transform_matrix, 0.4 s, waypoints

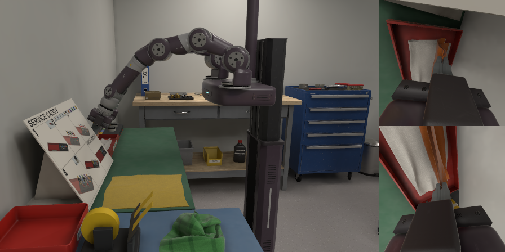R 659 -119 79, 47 -1 -88, 88 -1 47, 3. L 663 68 81, 48 -1 -88, 88 -2 48, 4. Base. Camera 389 1393 431, -12 -97 -22, -99 12 1
right matrix: 0.011 0.883 0.469 0.659 1.000 -0.005 -0.014 -0.119 -0.010 0.469 -0.883 0.079; gripper: 0.003
left matrix: 0.021 0.877 0.480 0.663 1.000 -0.022 -0.005 0.068 0.006 0.480 -0.877 0.081; gripper: 0.004
base: 0.000 0.000 0.000

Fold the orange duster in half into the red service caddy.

right matrix: 0.012 0.904 0.427 0.639 1.000 -0.006 -0.015 -0.119 -0.011 0.427 -0.904 0.060; gripper: 0.000
left matrix: 0.024 0.898 0.439 0.644 1.000 -0.026 0.000 0.069 0.012 0.439 -0.899 0.062; gripper: 0.005
